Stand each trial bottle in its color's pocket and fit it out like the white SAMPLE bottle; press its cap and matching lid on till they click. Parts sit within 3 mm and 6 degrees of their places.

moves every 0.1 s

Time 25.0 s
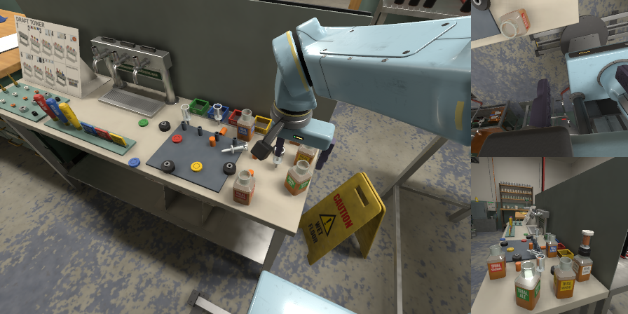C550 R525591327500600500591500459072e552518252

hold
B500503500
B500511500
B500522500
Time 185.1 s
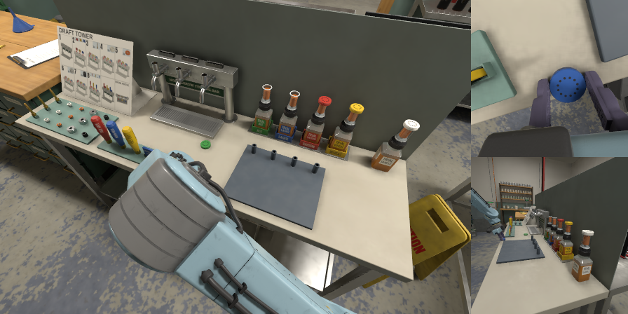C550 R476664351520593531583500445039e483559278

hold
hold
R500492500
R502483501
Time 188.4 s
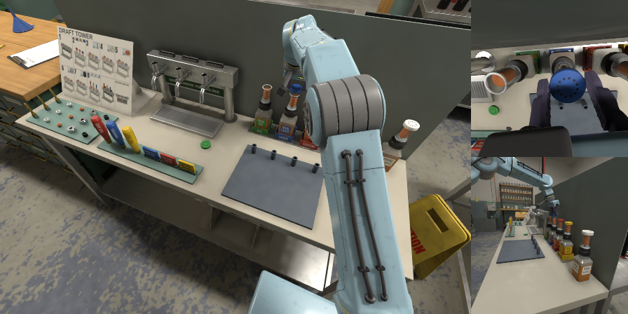C550 R549610418511593536596500472038e541556318

R500509500
R500508500
R500505500
R500504500
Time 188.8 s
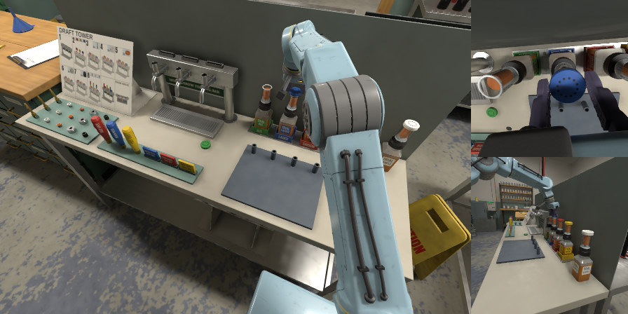C550 R549613418511593536596500472038e541557318

R500505500
hold
hold
hold
R500503500
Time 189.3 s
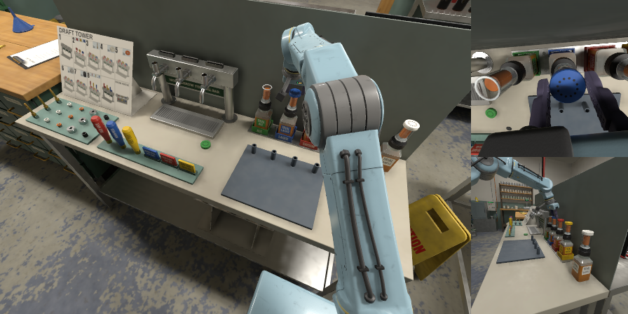C550 R549614418511593536596500472038e541557318

R500506500
R500509500
R500512500
hold
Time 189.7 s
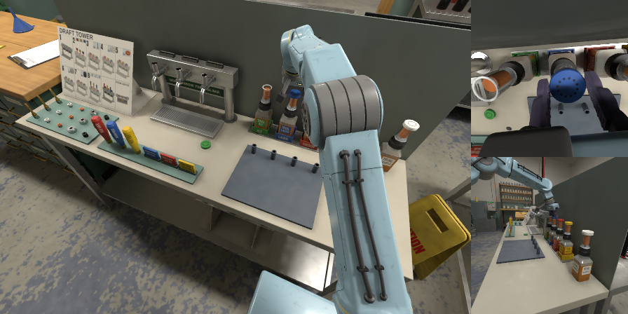C550 R549615418511592537596499472038e541557318

hold
hold
R500506501
R500502501499500501510
R500501501499500501509
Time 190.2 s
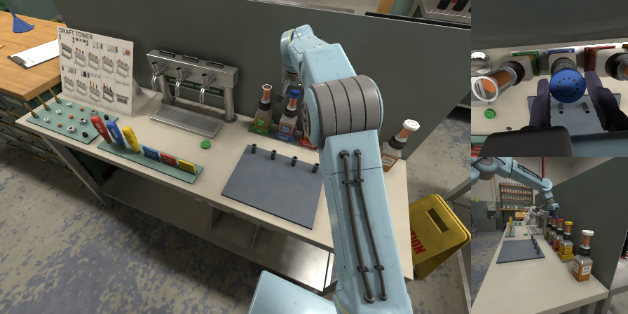C550 R549615418511593536596499472038e541557318

hold
hold
hold
hold
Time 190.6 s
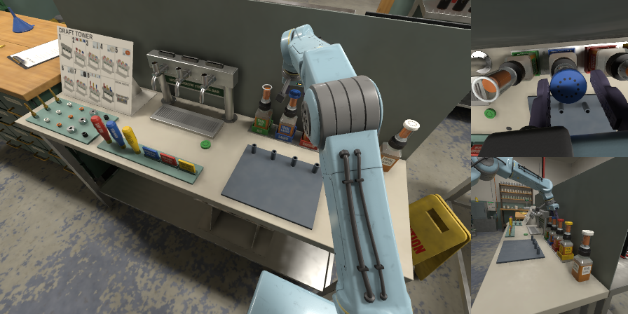C550 R549615418510593536596500472048e541557318

R500499499
R499493497
R496486494
R489485486501497500500
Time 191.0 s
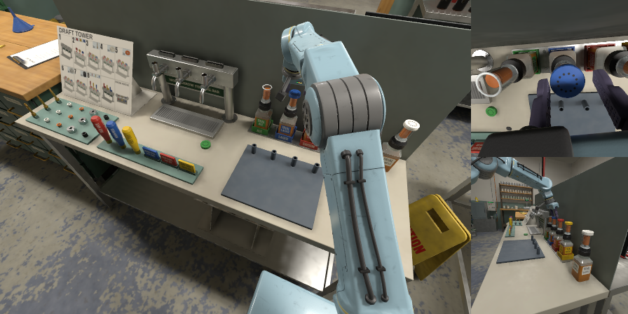C550 R548612416510593536596500472047e541555317

R480489479501493500503
R469499475502491499500
R462511476502490499500
R457519478502489500500
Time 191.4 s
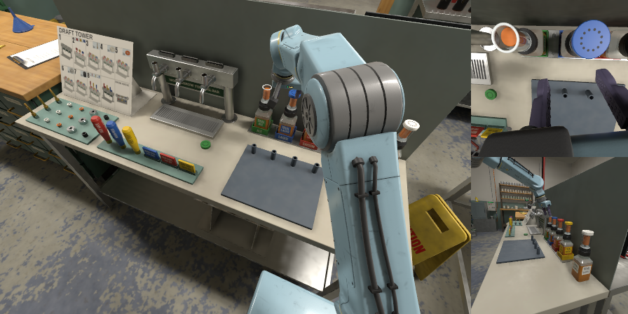C550 R536612407507592539599500484050e537546307

R458521480502489500500e482492486
R458524483503489500500
R457525484503489500500
R458527486502489500500
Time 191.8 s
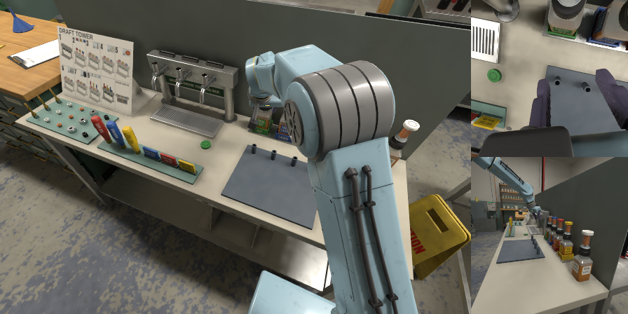C550 R517622399499590543600500501050e529544302

R459527487502489500500
R459528488502489500500
R458528489502489500500
R459529492503489501500
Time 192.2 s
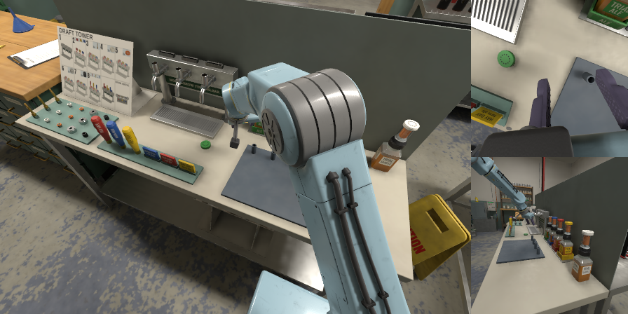C550 R501632394493589545599500516050e522547303

R459530493503489501500
R459531495502490501500
R458531498502490501500
R462531503502489501500
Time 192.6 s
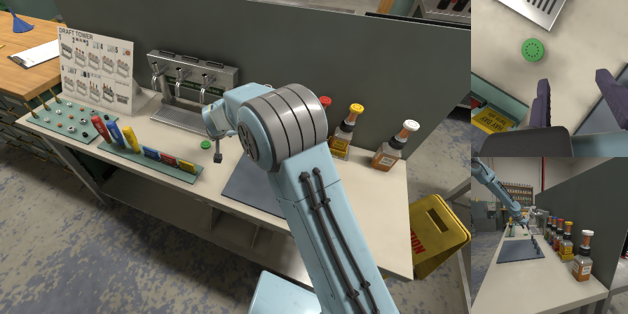C550 R481647392484587547594500533050e515555307

R464529507502490501500
R474523512502492501500
R483516513502494501500
R493507510
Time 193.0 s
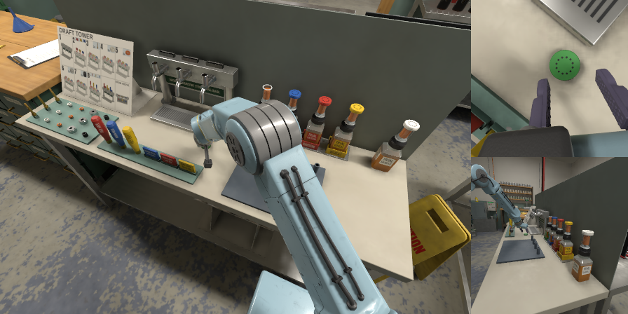C550 R469658396477586546590500545050e512566314

R498502504500499500500
hold
hold
R499505503
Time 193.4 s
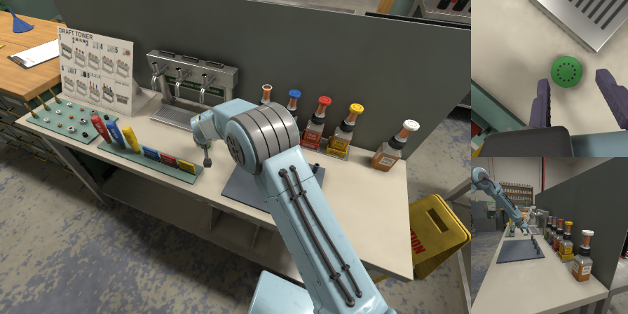C550 R469658397477586546589500545050e512567315

R497511507
R497514508
R498510506500500500474
R499505503
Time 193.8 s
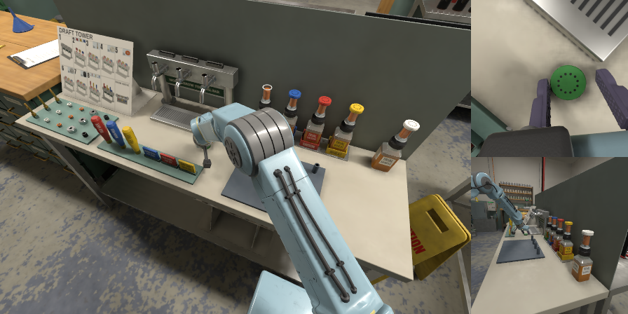C550 R468663400477586546589500545050e511572317

R500502502
hold
hold
hold
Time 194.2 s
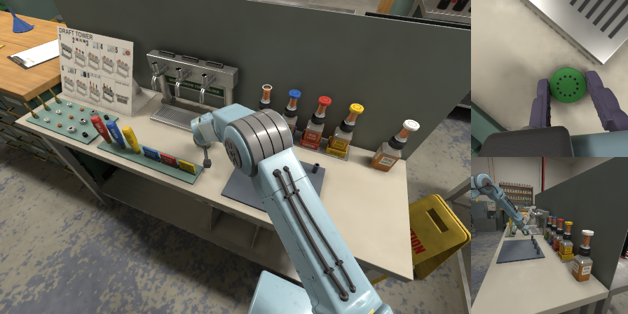C550 R468663401477586546589500545039e511573318

hold
hold
R500492500
R501482500
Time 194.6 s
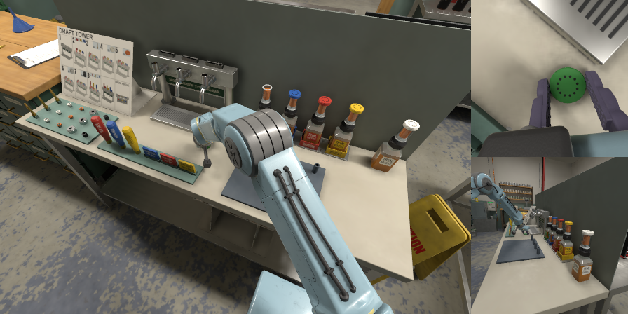C550 R468662400477586546589500545039e511572317

R503472501
R507465502
R514459505
R520456508500501500500
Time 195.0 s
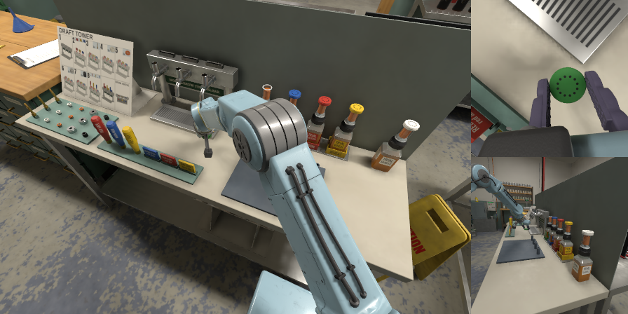C550 R470650401476585546589500545039e515564314

R526456511
R529459512
R532462514
R535463515500501500500
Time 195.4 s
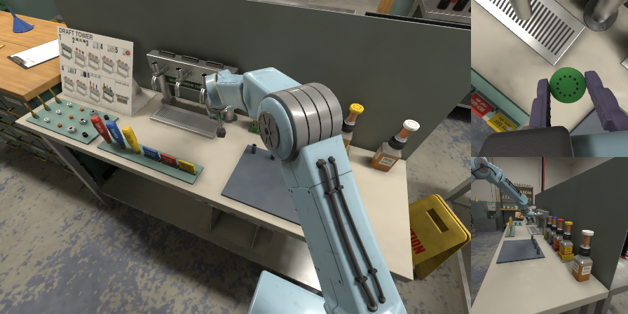C550 R483630407477585547590500545039e525556313

R536465515
R537468515
R539470517
R540471517500501500500
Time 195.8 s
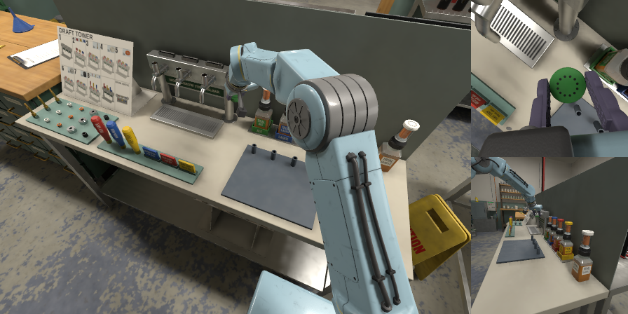C550 R500615413477585547590500544039e536553314

R541474518
R542478518
R542486518
R538494516
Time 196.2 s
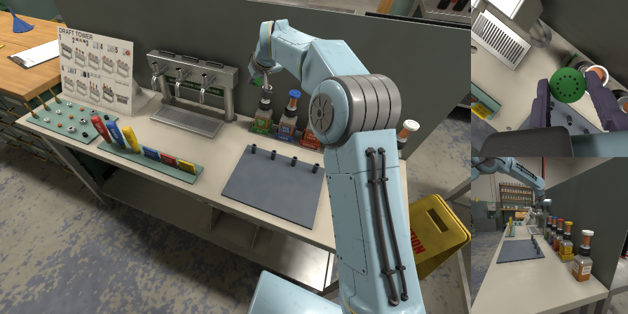C550 R518606421478586547590500543039e545555317

R526503511500501500500
R513510505
R504510502
R501508501
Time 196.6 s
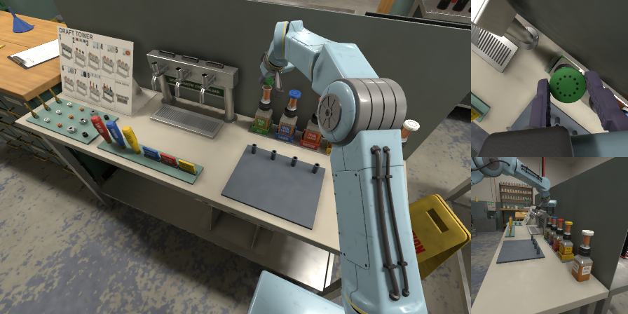C550 R525608424478586547591500542039e549557320

hold
R500501500
hold
hold
R500505500
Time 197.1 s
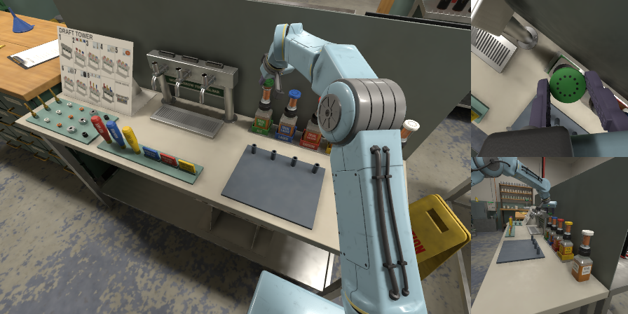C550 R525609424478586547591500542039e549558320

R500509499
R500509499
R500505500
R500504500
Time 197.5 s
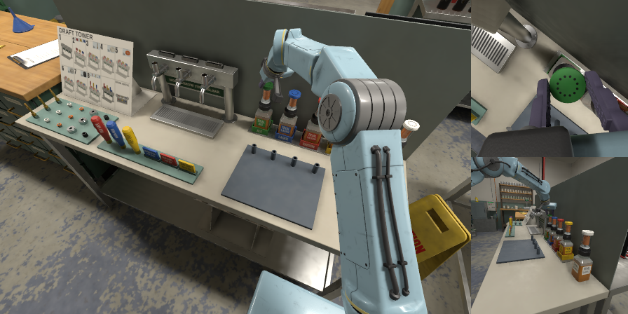C550 R525613424478585547591500542039e549558320

R500504500
R500503500
hold
hold
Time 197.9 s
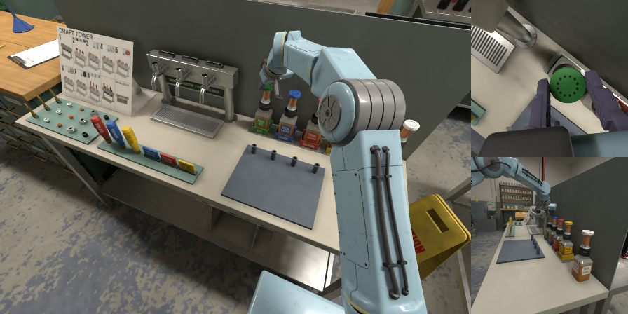C550 R525614424478586547591500542039e549558320

hold
R500503500
R500506500
R500509500
R500512500
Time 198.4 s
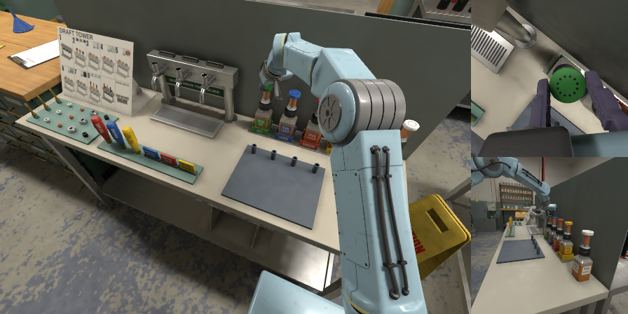C550 R525615424478585548591499542039e549558320

R500513500
R500513501498500501500
hold
hold
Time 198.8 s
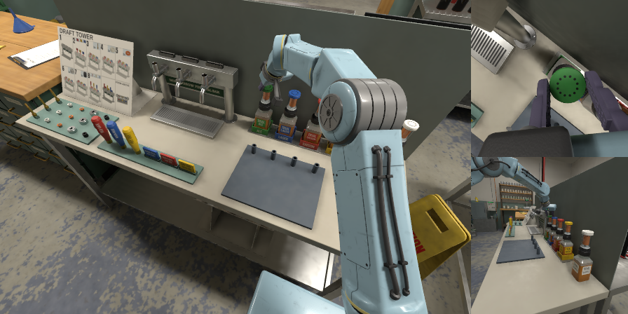C550 R525615424478585549591499542039e549558320

R500507501
R500502501498500501510
R500501501498500501508
hold
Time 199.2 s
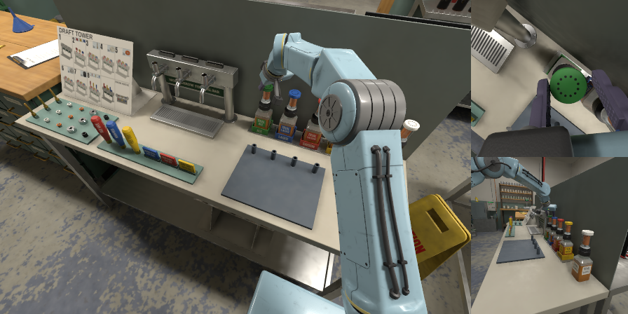C550 R525615424478585547591500542046e550558320

hold
R500499499
R501493496
R503487490500500500512
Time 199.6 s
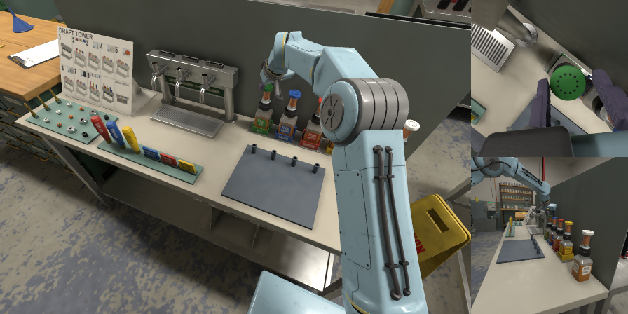C550 R526613423478585547591501542047e550558320

R511484481500502499500
R520484473500504499524
R528487465499505500500
R533492460498505500506
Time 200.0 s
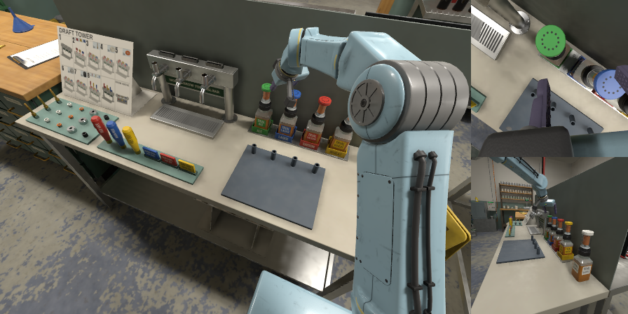C550 R533608412480586548593500538071e554545309

R534495457498505499500
R534497457499505499500
R536499457499506500500
R536502459498506500500
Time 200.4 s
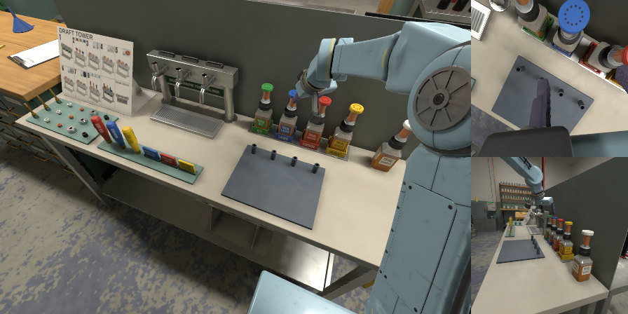C550 R550606391485587548596500529072e560533293

R535505459498505499500
R532507461499505499500
R525510470499504500500
R517513480499503500500
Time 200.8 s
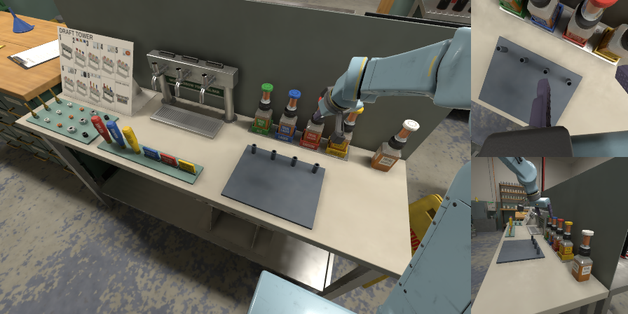C550 R562610377489587547597500522072e564527281

R509510491
hold
R500500500
hold
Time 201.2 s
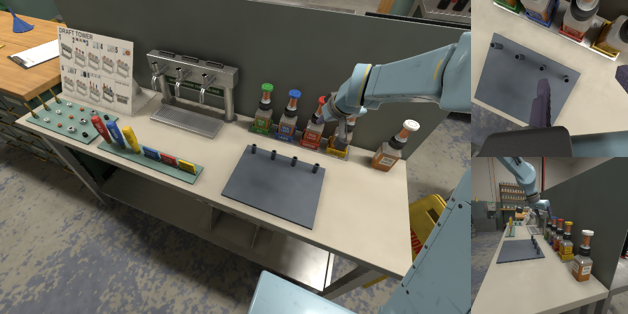C550 R564611375490588547598500521072e565526280

hold
hold
hold
hold
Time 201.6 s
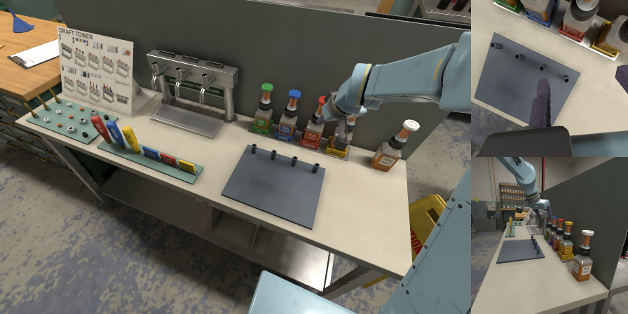C550 R564611375490588547598500521072e565526280

hold
hold
hold
hold
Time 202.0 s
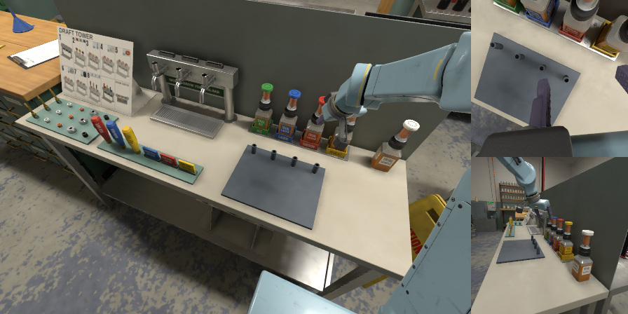C550 R564611375490588547598500521072e565526280

done
